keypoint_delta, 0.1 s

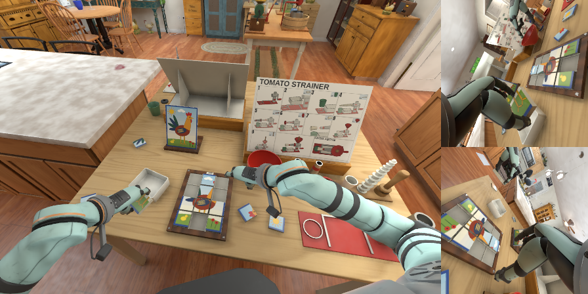R 61 484 311, -8 94 33, -89 -22 40, 46, tips 12 -1 105, 13 79 105, 5 37 62. L -229 485 242, -9 94 33, -61 22 -77, 31, tips 13 -10 105, 13 -69 105, 5 -38 53. Base. Camera 644, 1 72 69, 100 -1 0

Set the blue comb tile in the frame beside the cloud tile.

R506513496497499507499504490t500500500i500500500m500500500 L523511503503498503481506483t500488499i501511499m500500500 B500500500
